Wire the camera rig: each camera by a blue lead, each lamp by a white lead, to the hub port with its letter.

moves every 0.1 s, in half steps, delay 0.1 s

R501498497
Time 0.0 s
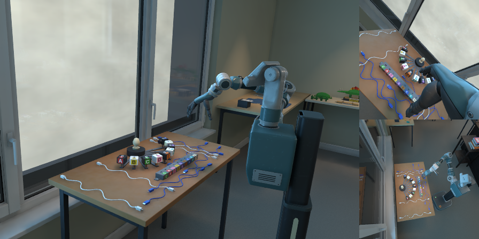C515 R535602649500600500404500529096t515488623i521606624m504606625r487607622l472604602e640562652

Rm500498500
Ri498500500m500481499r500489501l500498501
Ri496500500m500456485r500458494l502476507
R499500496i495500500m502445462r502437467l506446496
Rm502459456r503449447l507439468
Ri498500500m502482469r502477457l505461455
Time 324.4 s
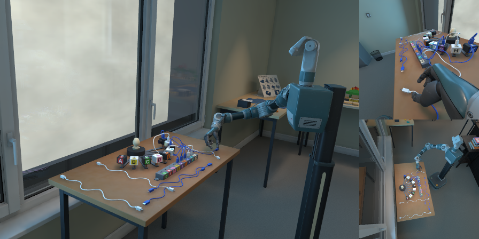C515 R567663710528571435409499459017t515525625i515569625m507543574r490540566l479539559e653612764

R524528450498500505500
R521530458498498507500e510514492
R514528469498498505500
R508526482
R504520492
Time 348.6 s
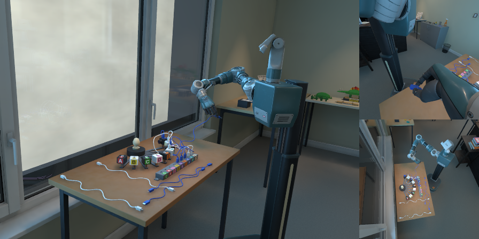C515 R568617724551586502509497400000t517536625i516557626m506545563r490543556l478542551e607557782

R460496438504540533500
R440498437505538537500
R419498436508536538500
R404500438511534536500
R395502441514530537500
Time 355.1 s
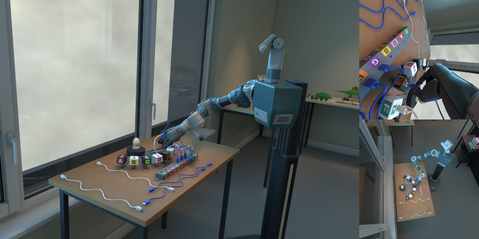C515 R494651666452575546438508422000t521536624i516558627m506545563r490543556l478542551e554610743

R502494499494490489500
R502496499498494494500
R502498499499498498500
Rt498513495
hold
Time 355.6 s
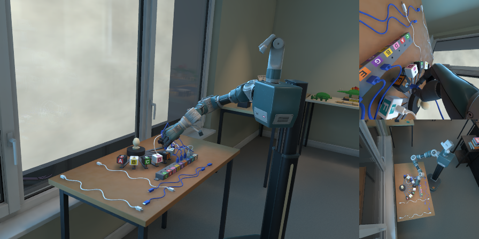C515 R494650666455580539444509417000t520536625i516557627m506545563r490543556l478542551e554607745

R502500499500502500500
R501500497502506499500e493498494
R503500497503510497500e489498487
R502500495503510497500
R500500496504508499500
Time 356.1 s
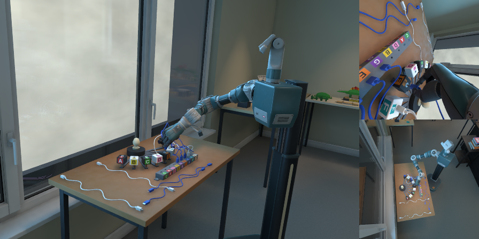C515 R494650666457580542441510420000t519536625i516557627m506545563r490543556l478542551e553607744

R499502498502506499500
R498504501
R496504501t497513496
R496504500
R496502500
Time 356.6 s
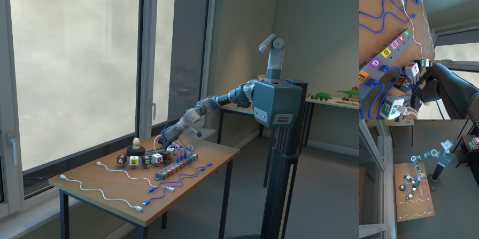C515 R493651666460580545438512423000t519536625i516557627m506545563r490543556l478542551e552608742

R497502499
R501502497
R505502496
R508502499
R507502502t502515495i503483494
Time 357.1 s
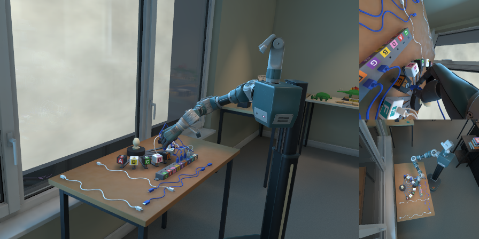C515 R492652666460580544438512423001t516536625i516558627m506545563r490543556l478542551e552608742

R505504502t502518494i503480492
R503504503t502520493i504478491
R504506500t503523491i505476489
Rt503525490i505474488
Rt503526489i505473487
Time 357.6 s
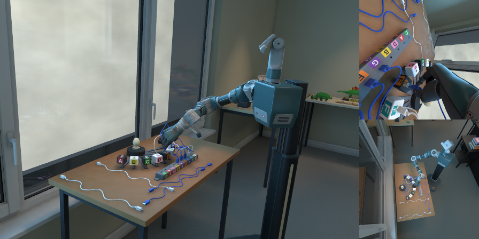C515 R493652666460580544438512423000t517536625i516557626m506545563r490543556l478542551e553608742

Ri505473488
hold
hold
hold
R502502499
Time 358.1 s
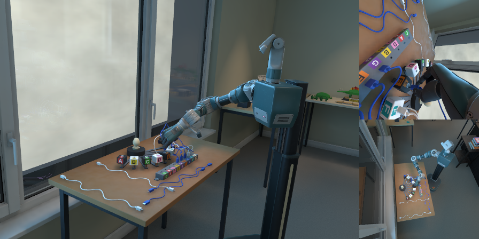C515 R493652666460580544438512423000t517537624i516557627m506545563r490543556l478542551e552608742

R504498499
R506496498
R507496495
R505496496t502518494i503479492
Rt501512496i502486495
hold
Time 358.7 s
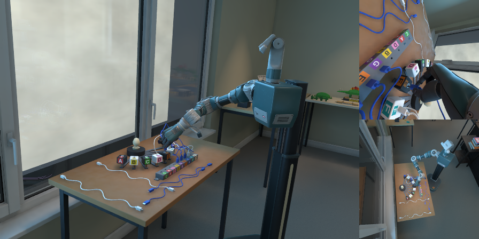C515 R494651666460580545438512423000t518536625i516557627m506545563r490543556l478542551e552608742

hold
hold
R501498497
R499498496
R497500497
hold
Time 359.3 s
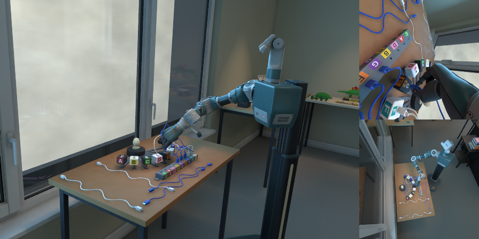C515 R493651666460580545438512423001t518536625i516557626m506545563r490543556l478542551e552608741

R499500498
hold
R502502499
R502504499
R504504499
R504502499
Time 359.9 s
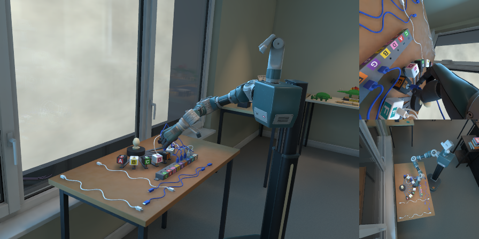C515 R492652666460580544438512423001t518536625i516557626m506545563r490543556l478542551e552609741

R504502499
hold
hold
R503504503t501515495i503484494
R504508505t501519493i504480492
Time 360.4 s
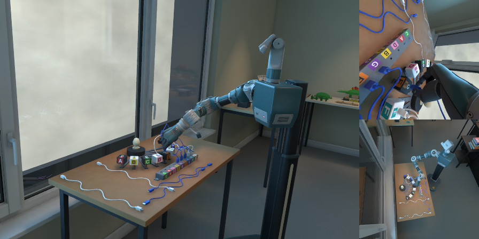C515 R493652665460580544438512423001t518536625i516557626m506545563r490543556l478542551e552609741

R505512507t501522491i504476490
R505514509t501525490i503473488
R505516509t502528488i502470485
R505518507t502531486i504468483
R502518506t503532485i506467483
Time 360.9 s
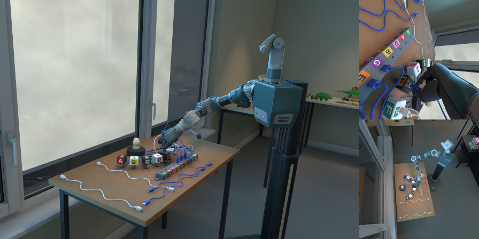C515 R493654667459580544438511422000t519536625i516557626m506545563r490543556l478542551e553609742

R501520508
R504522509
R506520511
R508518510
R509518507
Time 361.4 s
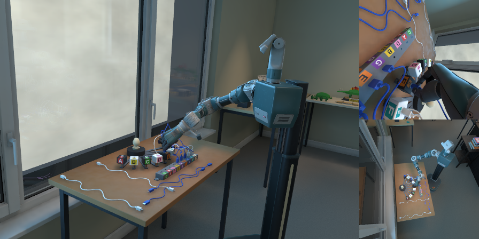C515 R493655667459580544438511422000t519537624i516557626m506545563r490543556l478542551e554609743

R508518504
R505518502
R501518504
R500520504
R501518508
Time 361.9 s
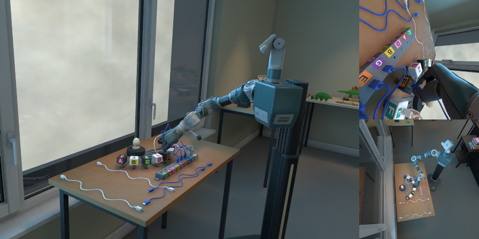C515 R493655667459580544438511422000t519537624i516557626m506545563r490543556l478542551e554610742

R502518510t501531485
hold
R504518509
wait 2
R503510503t500516494i503482493
R502502499t501500500i500499500
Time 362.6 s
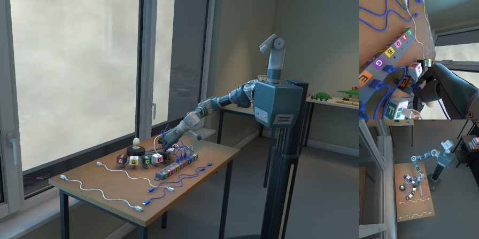C515 R493655667459580544438511422000t518537624i516558627m506545563r490543556l478542551e554610743

R501500497t500499500i500501500
Rt500499500i500501500
R504498499t500499499i500502499
R506492498t500498500
R508472493t498491500i499508499m500499504r500498504l500499503
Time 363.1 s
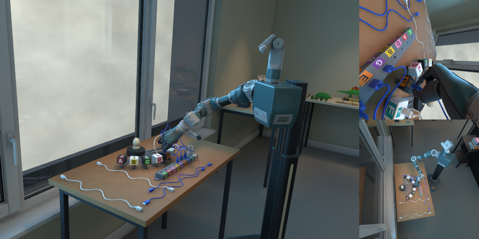C515 R493655667460580545438512423003t519535624i515561626m506545563r490543556l478542551e553610742

R512448487500498500500t497487500i499514498
R521424482500488500500t497490500i499511499m500499508r500498507l501498506e485468506
R527410481497476499500i500505500m500500505r500500504e490458519
R535412485496464495500i500499500m500500506r500500504l500500503e500452534
R541426491495456493500m500500502l500500502
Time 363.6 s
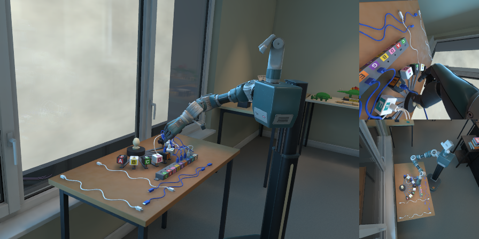C515 R498639663456581538448511416021t516522624i515573625m506543571r490541563l479539557e551604743

R545448496495452491500i500498500m500500502r500500502l500500502
R551466498494452489500m500500502
R556480496493452486500r500499501
R563490491494454483500r500499501
R570498487495454481500
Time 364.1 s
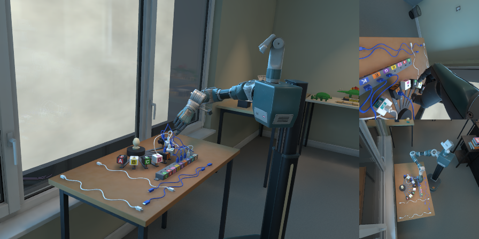C515 R511628661452587514489510401020t515522624i515572625m506543574r490541565l478539559e556594755

R575502483498456477500
R577502482499458475500
R576502480500458472500
R566502484504460471500
R557502487507462467500
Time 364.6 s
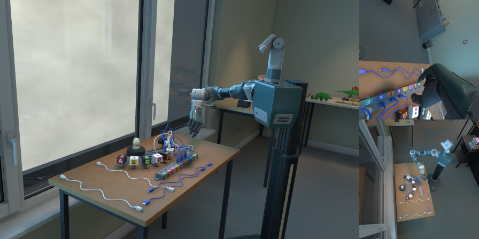C515 R530628657470595497529506405020t515522624i515571625m506543574r490540566l478539559e558591758

R545500494511466466500
R534500500515470465500
R520502503518472463500
R512506504520474463500
R508514504522478462500
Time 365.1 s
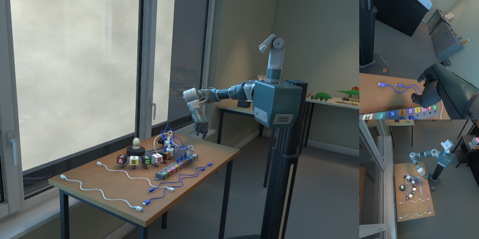C515 R540629657501600504557503418020t515522624i515571625m506543574r490540566l478539559e550593749

R509524501526480462500e466510444
R512538498529484464500
R513552495532486465500
R517570494532488465500
R521586494532490467500
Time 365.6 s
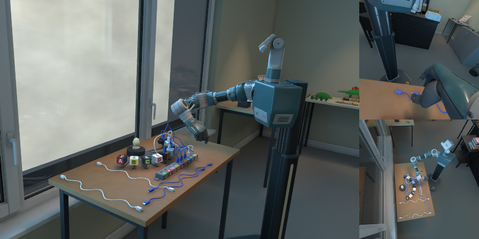C515 R543638658531590531570501429020t515522624i515571625m506543574r490540566l478539559e542598733

R522596496530494472500
R518596502526496478500
R513580506514498486500e504532466
R510558505505498496500
R505530502
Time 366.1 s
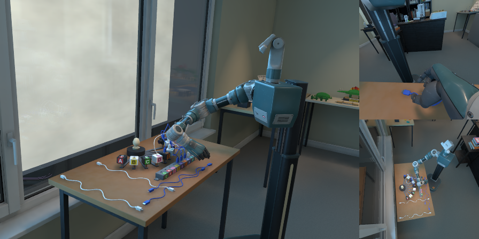C515 R548661659547573550574500432020t515522624i515571625m506543574r490540566l478539559e542609719

R504510500501500502500
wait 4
R501498497
hold
hold
hold
